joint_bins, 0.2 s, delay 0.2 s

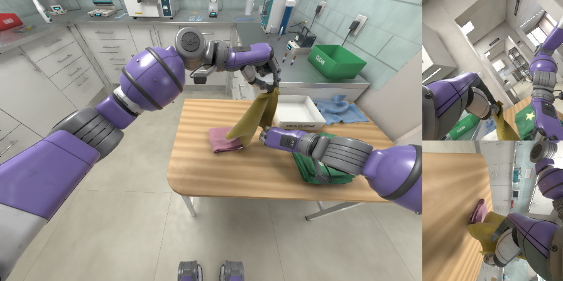R joints 57 77 -58 127 22 -21 -18, 490 -215 920, 80 -12 -59, 16 99 1, 20, tips 15 23 125, 15 71 126, 7 44 74, -10 40 67. L joints 91 15 -55 82 113 -50 -48, 509 -160 1107, -3 -67 -74, 2 74 -67, 0, tips 17 -41 123, 16 -57 125, 6 -45 63, -11 -43 56. Torso joints 433. Base. Head 0 52. Camera 161 0 1309, 62 0 -78, 0 -100 0

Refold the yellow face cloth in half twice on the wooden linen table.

134 122 122 116 135 133 119 52 128 128 128 128 128 128 128 128 128 128 128 128 128 128 128 128 128 128 128 0 128 128 128 128 128 128 128 128 128 128 128 128 128 128 128 128 128 128
